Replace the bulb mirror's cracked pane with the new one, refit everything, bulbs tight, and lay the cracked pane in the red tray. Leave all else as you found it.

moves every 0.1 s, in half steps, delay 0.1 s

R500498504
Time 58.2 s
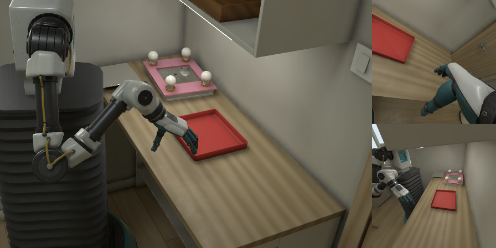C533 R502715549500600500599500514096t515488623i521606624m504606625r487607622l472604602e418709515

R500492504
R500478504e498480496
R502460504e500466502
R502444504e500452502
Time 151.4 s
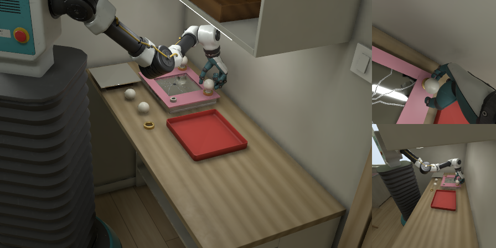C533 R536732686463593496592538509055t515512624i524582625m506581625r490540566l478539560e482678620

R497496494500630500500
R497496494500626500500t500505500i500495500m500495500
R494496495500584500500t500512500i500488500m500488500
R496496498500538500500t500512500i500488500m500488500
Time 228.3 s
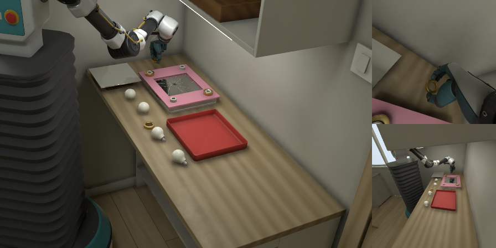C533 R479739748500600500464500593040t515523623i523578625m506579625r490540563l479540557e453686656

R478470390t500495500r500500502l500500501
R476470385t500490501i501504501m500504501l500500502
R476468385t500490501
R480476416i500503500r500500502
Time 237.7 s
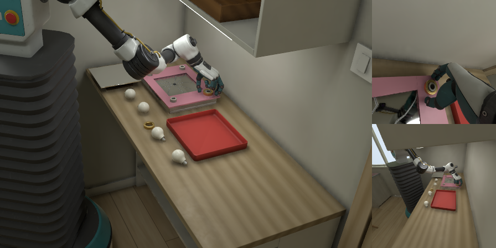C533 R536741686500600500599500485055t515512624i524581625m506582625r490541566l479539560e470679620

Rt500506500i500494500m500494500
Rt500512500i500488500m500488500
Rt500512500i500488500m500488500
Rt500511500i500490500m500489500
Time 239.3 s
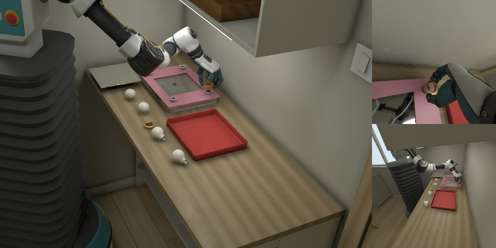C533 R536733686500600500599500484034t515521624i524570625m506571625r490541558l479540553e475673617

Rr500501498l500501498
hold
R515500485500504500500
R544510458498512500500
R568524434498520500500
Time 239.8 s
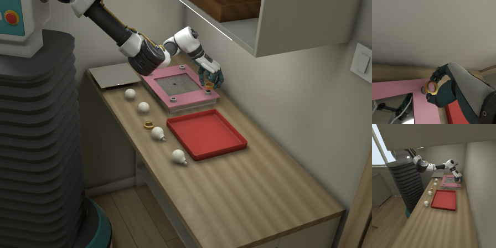C533 R540734683500600500598500481034t515521624i524570625m506571625r490542556l478541551e477672616

R575542428500520500500
R568552436500518498500
R553556451500514498500
R533552469500510498500
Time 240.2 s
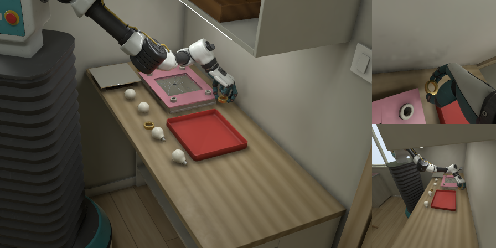C533 R554744671500600500595500469034t515521624i524570625m506571625r490542556l478541551e476673620

R513548485
R500536496t500509498i499496499m500496499
R496520500t500499500i500499500m500499500
Rt500498500i500502500m500502500
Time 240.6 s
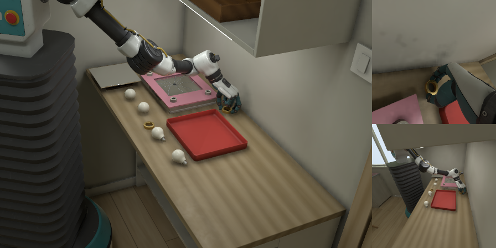C533 R556751669500600500595500467036t515521624i524571625m506572625r490542556l478541551e473677626

Rt500496500i500504500m500504500
Rt500494500i500507500m500507500r500499502l500499501
Rt500494500i500506500m500506500r500498506l501497503
Rt500494500m500504500r500499505l501498505
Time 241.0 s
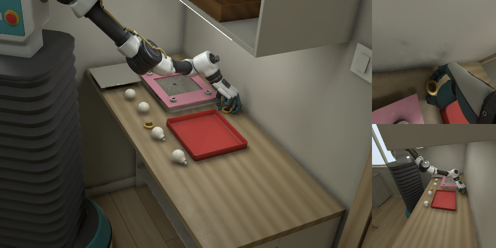C533 R556751669500600500595500467046t515516624i524577625m506578625r491541558l478540552e473677626

hold
Rr500500502
Rm500501500r500500502l500501503
hold
Rr500500502l500500503
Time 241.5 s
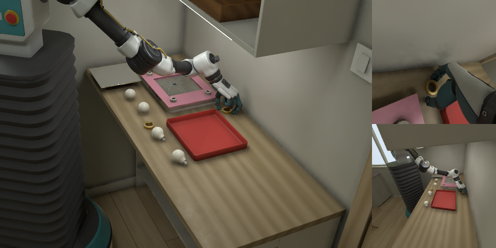C533 R556751669500600500595500467050t515513624i524579625m506579625r491540563l479539557e473677626

Rt501500501r500500502
R498494500m500501501
R498476500t501501501m500500501r499500502
R496456502
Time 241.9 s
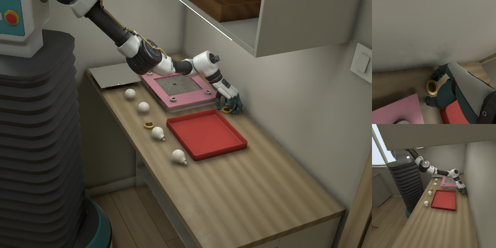C533 R555751669500600500595500467051t515513625i524579625m506580626r490540565l479539559e473676625

R483440507498496498500t500501500m500499500
R465440513498490496500i500501500m500500499
R436448522499480494500
R411460530497474492500t499499499i500502500m500501499
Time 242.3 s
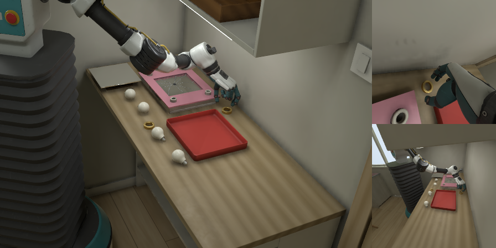C533 R550740671503600499596497474050t516514625i524579625m506579625r490540566l479539559e477670614

R396468535497470490500m500501500
R394470537497468488500t500498499m500502500
R396474535499468488500t500499500
R394478535499466488500t500498500i500501500
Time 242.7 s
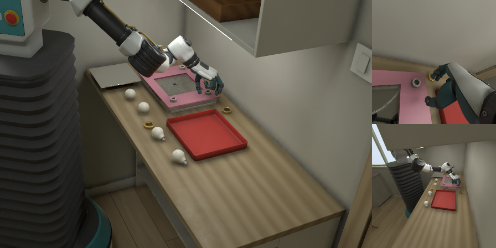C533 R530735677511599499599489494053t515513624i524581625m506581625r490540566l479539559e476669604

R396486535501468488500
R394492537501468488500i500502500m500501500
R394500535501468488500
R396506535501468488500t500499500i500502500m500502500
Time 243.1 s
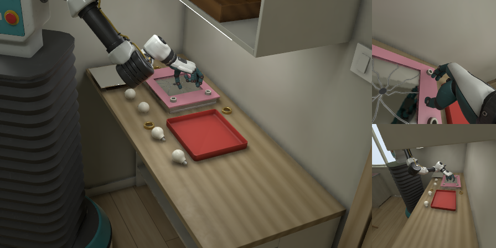C533 R511733684520598503597480515055t515512624i524582625m506582625r490540566l479539559e463679599

R396510535503468488500
R394512537505466488500t500498500i500502500m500502500
R394514537505466488500
R403512531505470490500
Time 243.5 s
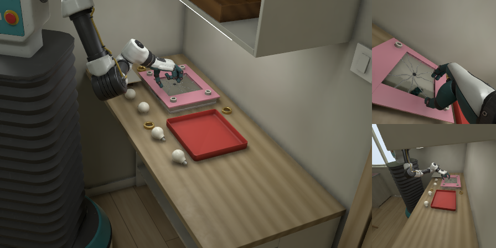C533 R491735690526596510589472535059t515510624i524584625m506584625r490540566l479539559e441691597

R434508522503480494500
hold
hold
hold
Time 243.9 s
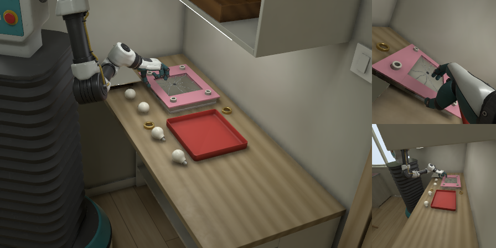C533 R483736693528595513585469543059t515510624i524584625m506584625r490540566l479539559e432694597

hold
hold
R496498502
R496498504
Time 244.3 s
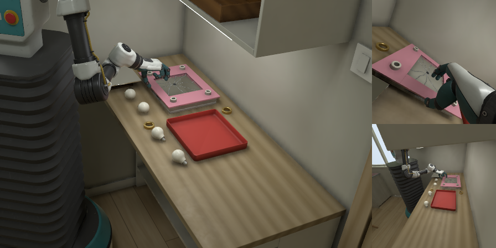C533 R483736693528595514585469543059t515510624i524584625m506584625r490540566l479539559e432694597

hold
hold
hold
R498516502t500501500i500498500m500499500
R498532500500498498500i500499500m500500501
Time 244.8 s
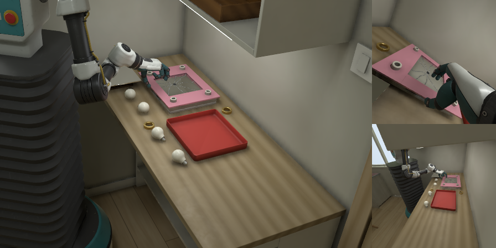C533 R483737693528595514585469543059t515510624i524584625m506584625r490540566l479539559e432694597

R498544500t500506500i500497500m500498500
R500540500502500496500i500495500m500496500
R500526502505500494500i500495500m500495500
R500512502507500489500t500504500i500495500m500495500
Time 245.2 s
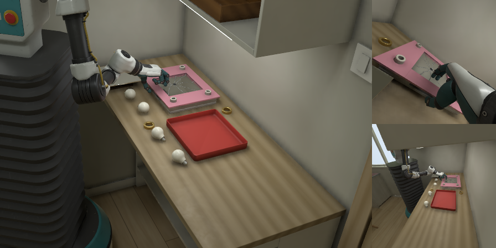C533 R483745693529594514584467543051t515515624i524580625m506581625r490540566l479539559e429695598

R498502502507500485500t500504500i500495500m500495500
R498500502507500485500i500495500m500495500
R500498502507500485500t500503500i500496500m500495500
R500498502507500487500t500503500i500496500m500495500
